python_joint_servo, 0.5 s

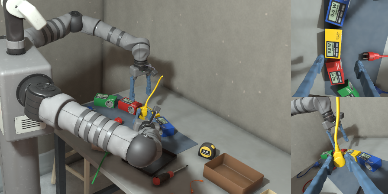R joints 79 61 -112 115 -119 -23 -149, 516 -80 183, 42 90 -11, 88 -43 -20, 27. L joints 100 27 -112 78 -107 88 -61, 633 167 134, 7 3 -100, -99 -10 -7, 82. Camera -300 -1463 1089, 45 77 -46, 88 -48 6
right.servo_j([1.381, 1.057, -1.954, 2.008, -2.084, -0.401, -2.597])
right.gripper.move(0.027)
left.servo_j([1.747, 0.466, -1.954, 1.364, -1.868, 1.528, -1.057])
left.gripper.move(0.082)

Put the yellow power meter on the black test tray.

right.servo_j([1.361, 1.111, -2.002, 1.918, -2.214, -0.605, -2.597])
right.gripper.move(0.000)
left.servo_j([1.653, 0.261, -2.009, 0.965, -1.818, 1.633, -1.197])
